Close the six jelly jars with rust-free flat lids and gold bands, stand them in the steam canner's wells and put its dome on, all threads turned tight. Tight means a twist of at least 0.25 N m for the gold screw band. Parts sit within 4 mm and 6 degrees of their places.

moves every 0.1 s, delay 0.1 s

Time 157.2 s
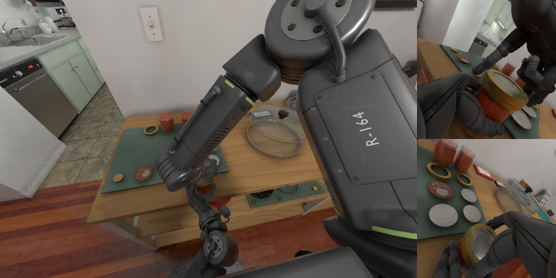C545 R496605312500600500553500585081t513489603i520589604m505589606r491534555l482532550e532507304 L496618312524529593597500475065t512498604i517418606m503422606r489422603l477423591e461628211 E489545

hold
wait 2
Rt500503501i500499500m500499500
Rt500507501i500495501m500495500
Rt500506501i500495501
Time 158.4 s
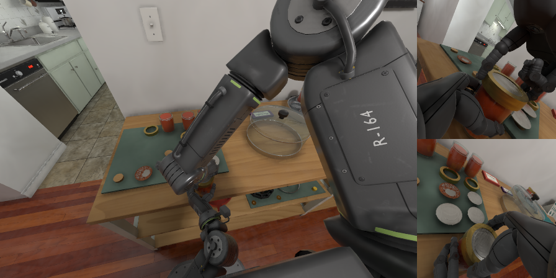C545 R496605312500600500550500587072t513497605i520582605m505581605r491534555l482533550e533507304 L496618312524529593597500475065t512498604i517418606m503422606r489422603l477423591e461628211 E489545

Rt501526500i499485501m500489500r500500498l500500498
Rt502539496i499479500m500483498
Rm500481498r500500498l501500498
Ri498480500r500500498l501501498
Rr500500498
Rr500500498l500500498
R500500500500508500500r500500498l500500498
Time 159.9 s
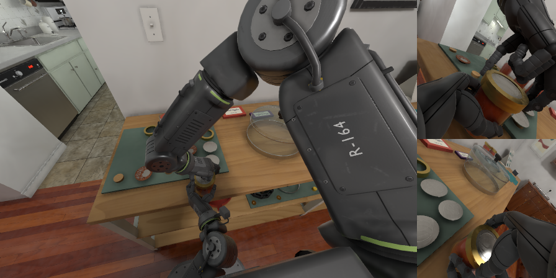C545 R496606312501600500590499543066t505501604i523579605m508582605r492535548l482535543e525508302 L497618311527529592596500472066t510498604i517418606m503422606r490422603l477423591e461628211 E489545

Rt523535496
hold
Lt507463494
L500500499t504477499i500506501m500507499r500503500
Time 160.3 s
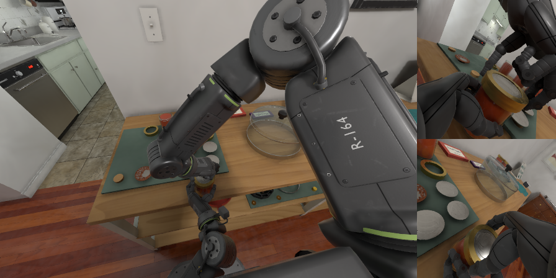C545 R496606312501600500586500550067t511501605i521579605m506581605r492536547l481535543e528511305 L496618311527529592596500472066t511498604i517418606m502422606r490422603l477423591e460628211 E489545

Rm498480498 L500500499t501496500i500501500m500501500r500501500
Lt500501500i500499500m500499500r500499500l500499500
Lt500501500i500498500m500498500r500498500l500498499
Lt500502500m500498500r500498500l500498499
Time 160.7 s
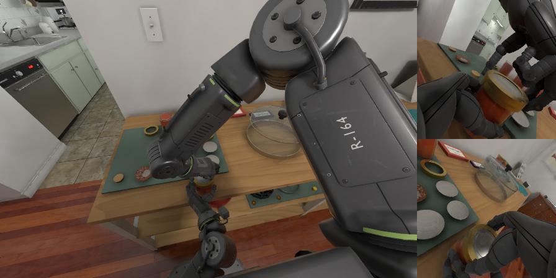C545 R496606312501600500587500550067t520500605i518580605m503579605r492536547l481535543e528511305 L496618312526529592596500473070t511501604i517416606m502420606r489421603l477422591e460628211 E489545

Rt502536495m501484498 Lt500502500m500498500r500497500l500497499
Rt499536495 Lt501508500i500499500m500493500r500493500l500494497
Lt502511499i500497499m501491500r500491500l499490495
Rt497536495m502484498 Lt502508499i500496499
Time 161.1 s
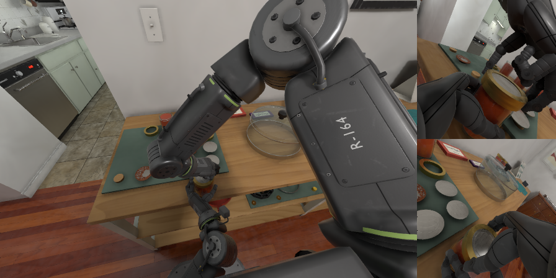C545 R496606312500600500587500549066t521501605i518580605m502579605r492536547l481535543e528511305 L496618312525529592596500473081t512509603i517414605m503412606r489412603l477417589e461628211 E489545

Li501495498r500496499l499494497
R500499499t495536495i500481500 Li500498499l499496498
Lt500499500
R500498499t495536495m503483498
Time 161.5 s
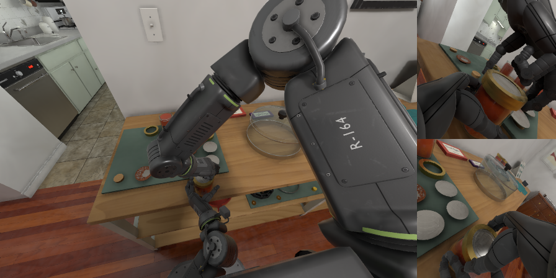C545 R496606312500600500587500549067t518501605i519580605m503580605r492536547l481535543e528511305 L496618311525529592596500474081t512511603i517413605m503411606r489410602l476413586e461628211 E489545

R501494499
R501488499t496536495i500481500 Li501496499
R501478499
R502469499e511478486 Li500497499
